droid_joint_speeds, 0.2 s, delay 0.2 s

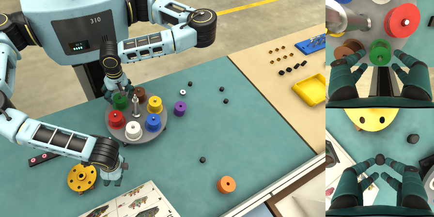R joints 86 20 -100 72 -90 78 82, 543 -82 54, 0 0 -100, -87 50 0, 17, tips 19 -16 131, 19 18 131, -19 10 128, -19 -10 128. L joints 102 25 -103 134 -87 78 18, 265 38 119, 0 1 -100, 0 -100 -1, 58, tips 19 38 130, 19 -37 131, -19 -37 131, -19 37 131. Torso joints 731. Base. Camera 751 -51 783, -45 29 -84, 44 89 7

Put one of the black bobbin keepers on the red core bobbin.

[0.15, 0.14, 0.04, 0.51, 0.02, 0.12, 0.36, 0.97, 0.000, 0.000, 0.000, 0.000, 0.000, 0.000, 0.000, 0.000, 0.000, 0.000, 0.000, 0.000, 0.17, 0.39, 0.24, 0.12, 0.38, 0.18, -0.28, 0.66, 0.000, -0.011, 0.001, 0.000, 0.011, 0.001, 0.000, 0.010, 0.001, 0.000, -0.009, 0.000, 0.000, 0.000, 0.000, 0.00]
